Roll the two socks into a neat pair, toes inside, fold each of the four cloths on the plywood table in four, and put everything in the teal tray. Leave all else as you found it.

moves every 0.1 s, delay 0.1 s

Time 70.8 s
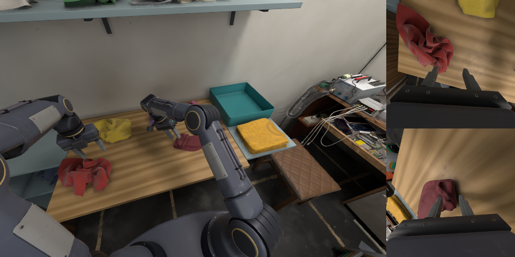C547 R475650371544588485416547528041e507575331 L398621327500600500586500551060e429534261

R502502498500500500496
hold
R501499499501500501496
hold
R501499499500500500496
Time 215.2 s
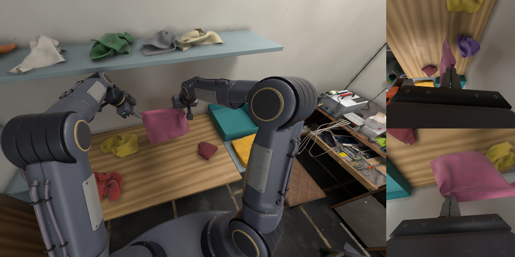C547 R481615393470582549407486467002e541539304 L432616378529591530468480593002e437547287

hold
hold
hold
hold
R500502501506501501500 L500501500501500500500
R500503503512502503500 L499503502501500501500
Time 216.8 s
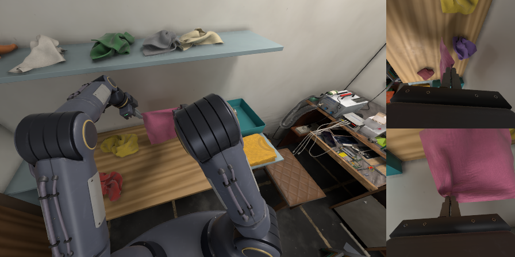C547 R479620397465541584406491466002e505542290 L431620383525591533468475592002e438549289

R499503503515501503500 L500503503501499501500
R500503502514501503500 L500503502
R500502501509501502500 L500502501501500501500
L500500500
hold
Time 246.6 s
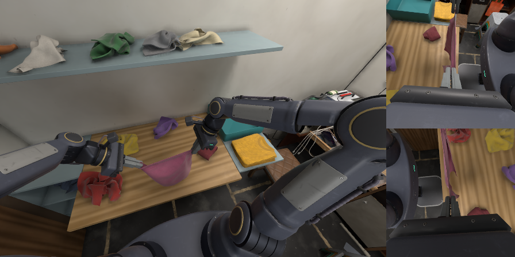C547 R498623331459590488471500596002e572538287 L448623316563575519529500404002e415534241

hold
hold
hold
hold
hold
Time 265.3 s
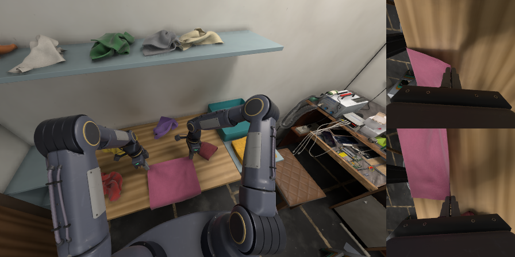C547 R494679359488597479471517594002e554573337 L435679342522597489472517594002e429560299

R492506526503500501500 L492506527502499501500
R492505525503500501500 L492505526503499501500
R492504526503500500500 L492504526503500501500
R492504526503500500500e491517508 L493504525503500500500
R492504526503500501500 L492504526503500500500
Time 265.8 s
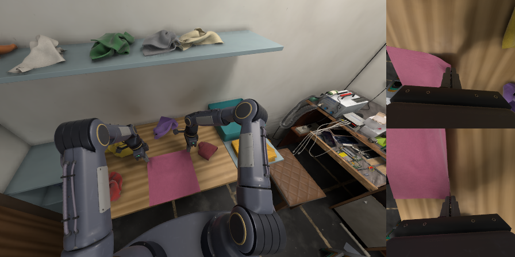C547 R489683375487598484471512595002e547582342 L431683357520598494471512595002e429570306

R493503526503500501500 L492503526503500501500
R493502524 L493502524
R496501515 L495501515
R498500505 L498500505501500500500
hold
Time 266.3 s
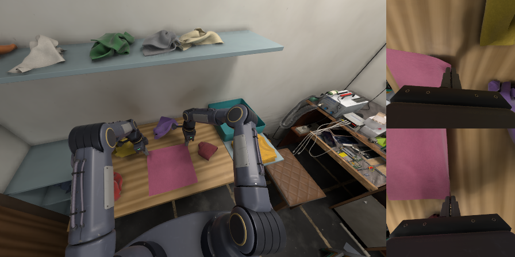C547 R487684385487598486471510595002e543588344 L427684367519598496471509595002e428577309

hold
hold
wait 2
R501490493503500501500 L501490494503500501500
R503481488506500502500 L502481488506500502500
R505476484508500502500 L504477483507500502500
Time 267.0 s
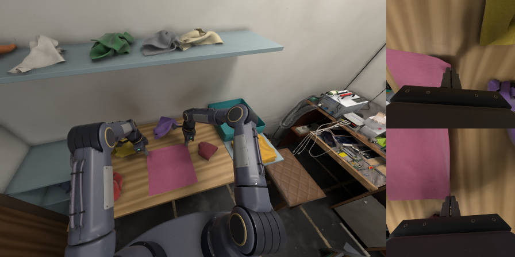C547 R487682383486598489471507595002e546583342 L428682366518598499471506596002e429571306

R505479483507500502500 L504479482507500502500
R504483484506500502500 L504483484507500502500
R504486484507500502500 L504486484507500502500
R504488482507500502500e511480487 L504489482506500502500
R505490481506500502500 L504490481506500502500
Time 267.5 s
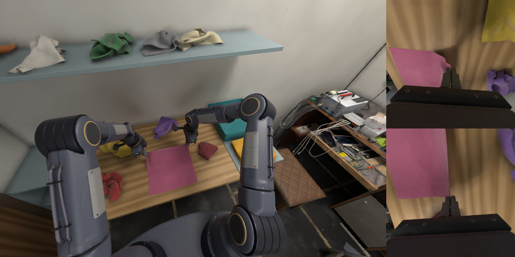C547 R489673376482598500471494596002e551571336 L430673358515598511471494596002e429559298

R506491481506500502500 L505491481506500502500
R506492480506500502500 L506492480506500502500
R505493479506500502500 L506493479506500502500
R505494479506499502500 L506494479506500502500
R506495480507500502500 L505496479506500501500
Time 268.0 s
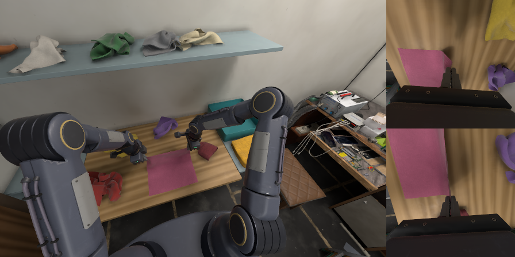C547 R492669365478597513472481594002e555558327 L433669348511597523472481594002e430548287

R506497480507500501500 L506497480507500501500
R506500479507500501500 L506500479507500502500
R506502480506500502500e485485485 L506502479506500502500
R504503484505500502500e484488488 L504503483505500502500
R503504488504500501500e483492492 L503503489504500501500
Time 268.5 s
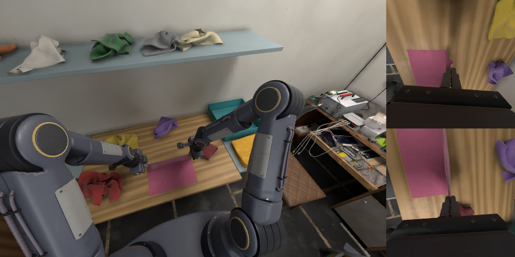C547 R495668356475594523472470591002e550550320 L436669338508594533472471591002e429544281

R502506489e475492492 L503504491
R501508488501500500500e455490487 L502504491502500500500
R501504490502500500500e439488478 L502503491503500501500
R503503487503500501500 L502505488504500501500
R506506483504500502500 L505508484505500502500
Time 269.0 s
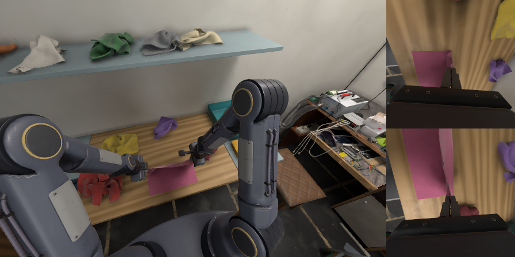C547 R496671350474593527473466590002e531544312 L437670333507592538473465590002e428544281

R506508485508500502500 L506511482506500502500
R506510485509500501500e436521481 L506513481507500502500
R506512485508501501500e446526488 L505513482507500502500
R505513486506501502500e457528495 L505514484506500501500
R505514487505500502500 L504514486505500501500
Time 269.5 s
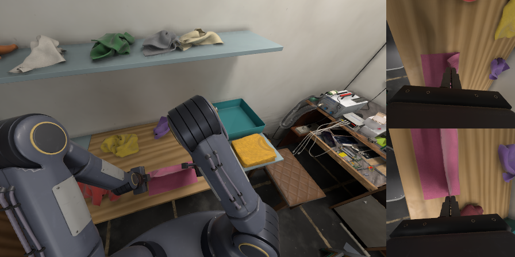C547 R499677342471588538474454585002e493554300 L440677324503587548474454585002e425550288

R504516486505500502500 L504516486504500501500
R504517487505500501500 L504516487504500502500
R504519488505500501500 L504518488505500502500
R504520489504500502500e475541508 L504519489505500501500
R503520490504500502500 L503520491505500501500
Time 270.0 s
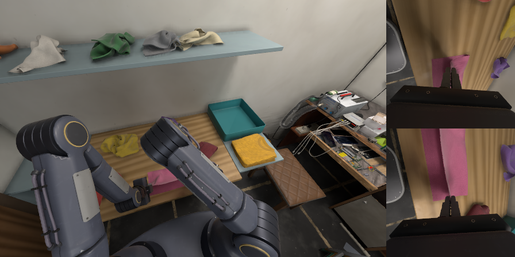C547 R501685336469584545475447581002e481568302 L442685318501584554476447581002e424561298

R502517492504500501500 L502517492504500501500
R502510495 L502509495
hold
hold
hold
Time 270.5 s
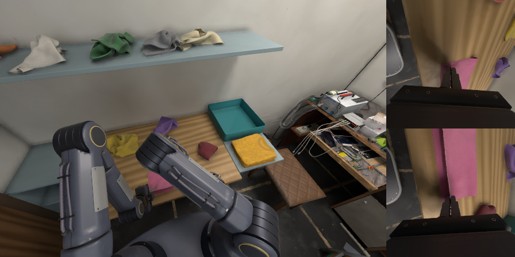C547 R502692333468581549476443579002e474582304 L443692315500581559476443579002e424573307

L500500500
hold
R501500498 L501501498
R501502496 L502502496
R501502496
L501501498
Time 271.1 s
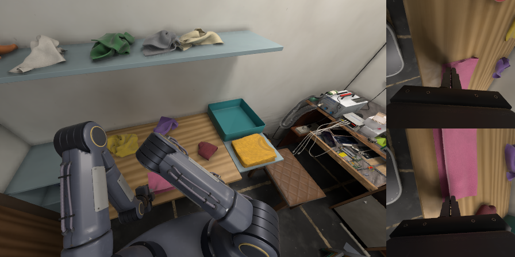C547 R502692332468581549476443579002e473583304 L443692315500581559476443579002e424574307

Le504501501
hold
hold
hold
hold
R500499501501500500510 L500499501500500500510
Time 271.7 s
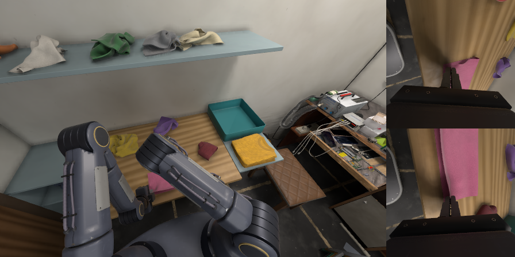C547 R502693332468581549476443579002e473583304 L443693314500581559476443579002e425575308

R500499502501500501507 L500499502500500500507
R500499502 L500499502
R500499501500500500507 L500499501
R500498500 L500498500500500500504
R501497499 L500497499
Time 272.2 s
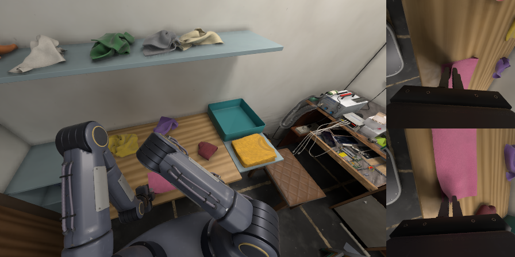C547 R502692333467581549476443578008e474583304 L443692315501581559476443579008e425574307

R502496498 L500496497
R503495496 L501495495
R504493494e500496497 L501493493
R505491493e500494496 L501491492
R504490494e502492496 L500490492
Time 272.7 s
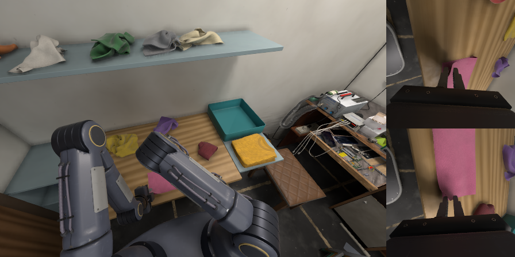C547 R503690331467581549476442578013e474581304 L443690313501581559476443579012e424572306

R503490495499499500505e504488497 L500489494500501500504
R501489497495496499500 L499489497496503500500
R500487499492492498511 L497488499492505500508
R499485502490491498500 L496487501490507499500
R498484503490491498505e535457498 L495487500490508499504
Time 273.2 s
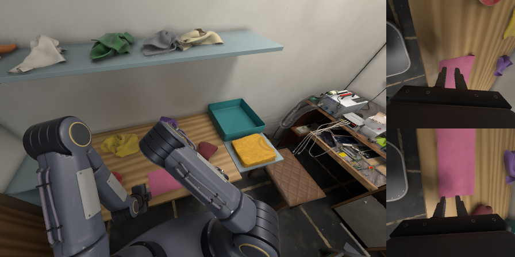C547 R504684330465585540469450581024e480571303 L442684311504585552480449584020e423562298

R498484503490490497500e537459496 L493486500489507499500
R497484503490490497506e541462497 L493485500489507499503
R497484504490490497500e542467499 L492485501489507499500
R497487504490491497500e539475500 L492487500490507499500
R499492502494494498500e539482506 L495492500494505500500
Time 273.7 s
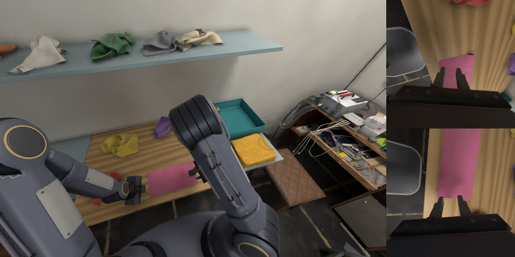C547 R502676332465592518453466582035e500550302 L438677312512593534491467594026e419547281

Re542487512
Re543491515 L501500499499500500500
R500500499e541495514
Re540498513
Re538500513
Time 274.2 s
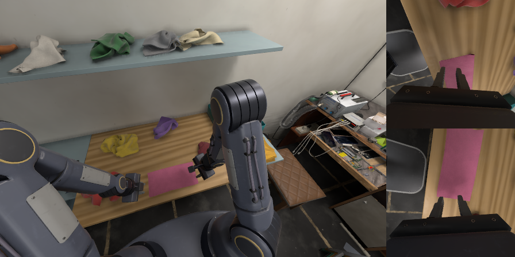C547 R501674333466593513450470581035e521543308 L437676312513595530494471595026e418545277

Re534502512
Re532504511
Re529505509
Re523505507
Re517504506
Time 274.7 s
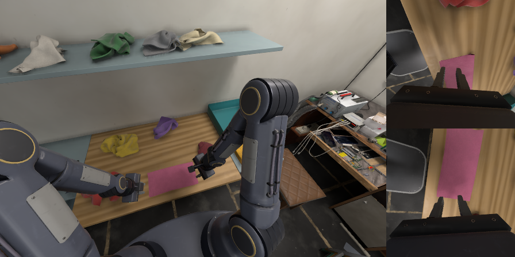C547 R501674333466593513450470581035e539544313 L437676312513595530494471595026e418545277

Re512504505 L500499499
Re509503503
hold
Re505502502
hold
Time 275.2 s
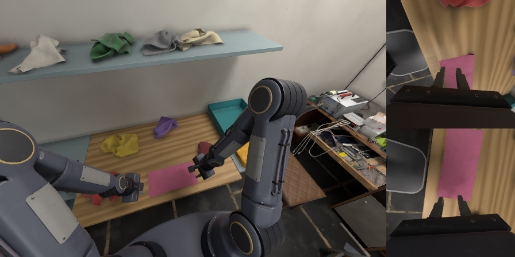C547 R501674333465593513450470581035e546546315 L437676312513595530494471595026e418545277

R499499499498498499506e517506506 L498497500498502500504
R497498501494494498500e537514511 L495493501494505499500
R496496503494490498509 L492490501493507499505
R495496502497486497500 L491489502496508500500
R494498502501484497503 L490490502498509501500
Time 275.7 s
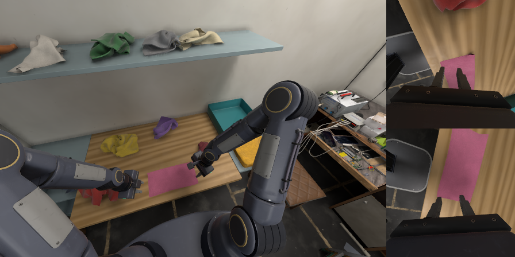C547 R500673333467594503441477577044e557550318 L434673313516596522500478597031e416544273

R492500502503484497500 L490491502499509502500
R492500502503484497503 L490491502499509502500
R491499501503483496500 L490490503499509501500
R490500501503484496503 L489490504499510501503
R489500500503484497500 L488491504500509501500
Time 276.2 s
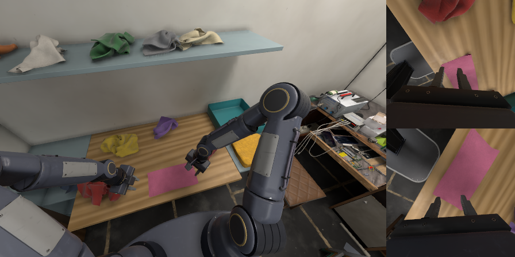C547 R496673335473596499419478554053e557554322 L429668314517597517517480596031e412542267

R488500500503484497503e494508510 L488492504500509501504
R488500500503484497500 L489492505499509501500
R487500501503484496503 L488492506499509501500
R486500500502484496500 L488492505499509501500
R484499500502484497503 L486492505499509501500
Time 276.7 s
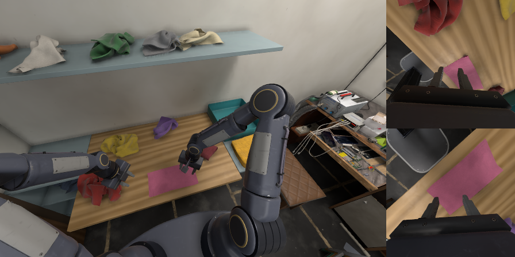C547 R488674335481598496405482524059e551558327 L422664318517598513535482592035e408543264

R484500500503484497500 L486493506499509501500
R484500499503484497503 L486494507500509501503
R483500499503484497500 L487494507500509501500
R482500499503484497503 L487494507499509501504
R481501499503483496500 L486494508499510501500
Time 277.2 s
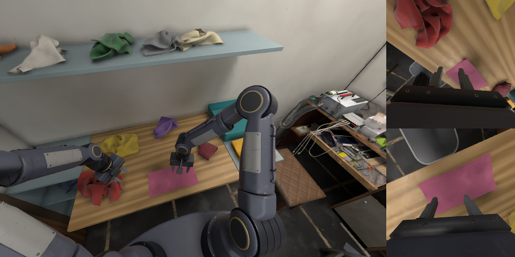C547 R480674335487599496401487498068e544560330 L415661321518598509549483586039e406544263

R481501499503484496503 L484495508499510502500
R481501498502484497500 L484495508499509502500
R486500499502488498500 L489496506500507501500
R493500499501494499500 L495498503
hold
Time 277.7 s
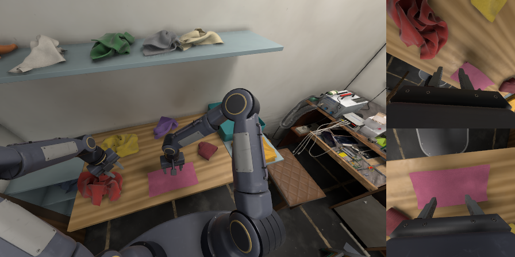C547 R471675335493600498405493471071e534564333 L408659325517598505562485577039e403547265

hold
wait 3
R502499500 L502499499
hold
hold
hold
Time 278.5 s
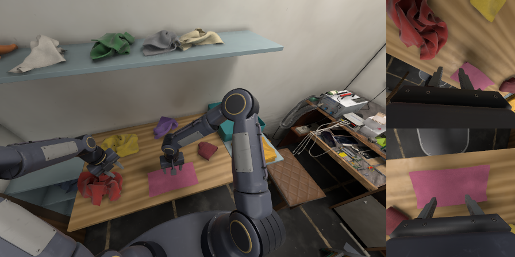C547 R471675335493600498405493471071e534564333 L408659325517598505562486577039e403547265

R498512497501500499496e492509505
R497524496501500497492
R496528496501500497500
R497525497501500497494
R498520497501501497500
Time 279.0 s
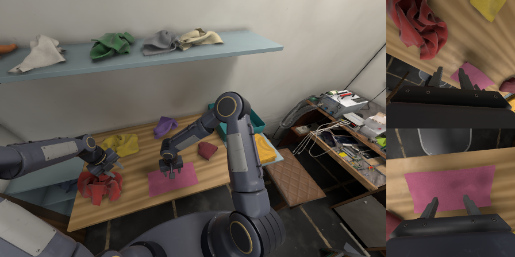C547 R470682334497600499404496471063e528569335 L408658325517598505562486577039e403546265

R499516498501501497500
R500513499
R500510499
R501508500
R501507500
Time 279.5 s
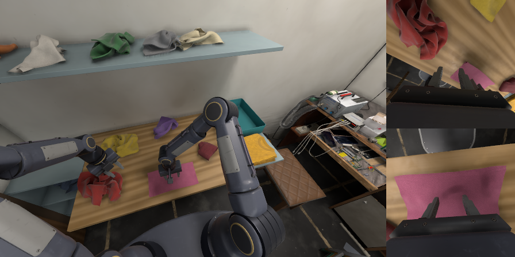C547 R469691333500600500404500472058e521574336 L408658325517598505562486577039e403546265

R501505499
R501503499
hold
hold
hold
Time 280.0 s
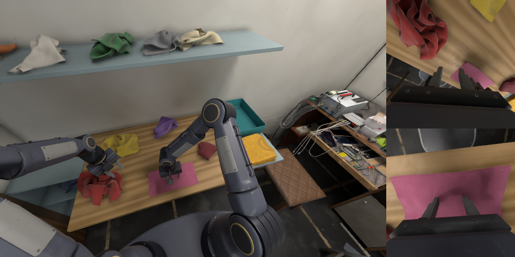C547 R470694333500600500404500472058e520575337 L408658325517598505562486577039e403546265

R500500499
R500501499
R501502499
R501502500
R501503500
R501503499
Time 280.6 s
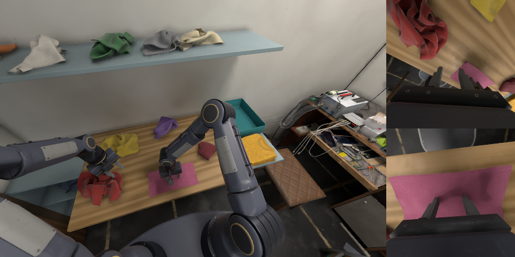C547 R469695333500600500404500472058e520576337 L408658325517598505562486577039e403547265

R501502499
R501502499
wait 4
R501503499500500500494
R501502499
hold
hold
hold
